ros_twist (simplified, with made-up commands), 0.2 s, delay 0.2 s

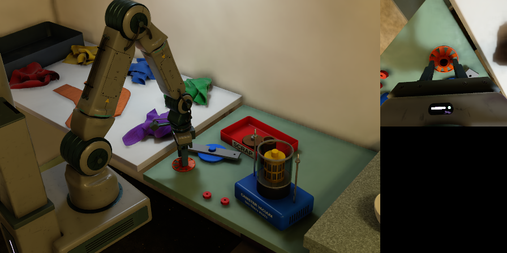R 407 -1 811, 0 0 -100, 45 89 0, 46. Base. Camera -426 -1059 1792, 54 65 -54, 75 -66 -5

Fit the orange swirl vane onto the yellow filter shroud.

twist: {linear: {x: -0.002, y: 0.003, z: -0.004}, angular: {x: 0.00, y: 0.00, z: 0.00}}
gripper: {position: 0.046}
cmd_vel: {linear: {x: 0.000, y: 0.000}, angular: {z: 0.00}}
